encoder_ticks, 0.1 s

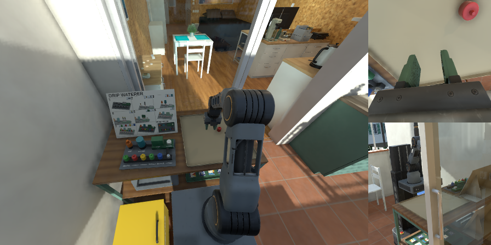R joints 9 29 103 0 49 -2, 511 -74 102, 0 0 -100, -13 -99 0, 40. Torso joints 486. Base. Head -7 47. Camera 19 157 693, 68 -8 -73, -12 -99 0
2154,2376,3218,2048,2600,2026,40,486,0,0,2048,1968,2582

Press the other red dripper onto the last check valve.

2215,2439,3132,2042,2617,1973,40,486,0,0,2048,1968,2582
